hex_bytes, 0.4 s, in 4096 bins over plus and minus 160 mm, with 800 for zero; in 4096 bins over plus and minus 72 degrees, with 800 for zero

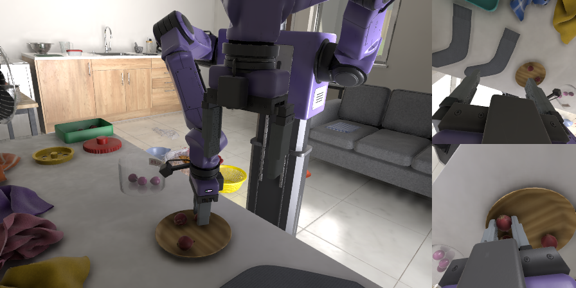R -18 425 635, -3 99 11, 28 12 -95, 31. L 44 160 385, 0 100 0, -81 0 59, 94. Base. Camera 1234, 2 35 94, 100 -5 0

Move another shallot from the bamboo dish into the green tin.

71F70F57F7FA7F98ADB31800800800800800800000800800800
